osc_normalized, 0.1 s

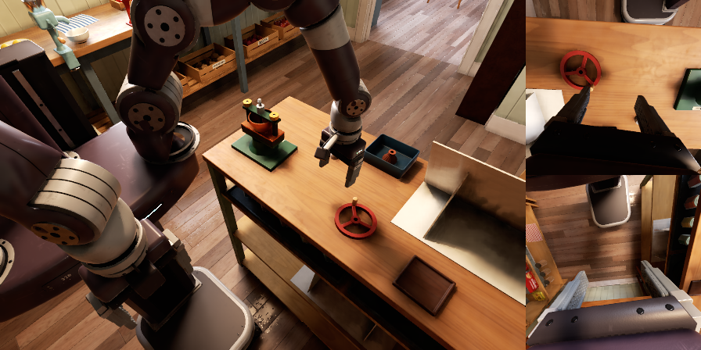R 286 -9 265, 0 0 -100, 0 100 0, 94. L 315 474 129, -1 1 -100, -98 20 1, 80. Base. Camera 535 -3 693, -48 46 -75, 75 66 -7

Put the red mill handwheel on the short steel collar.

[0.000, 0.000, 0.000, 0.000, 0.000, 0.000, -1.00, 0.137, -0.021, -0.068, 0.000, -0.003, 0.085, -0.69, 0.000, 0.000, 0.000]
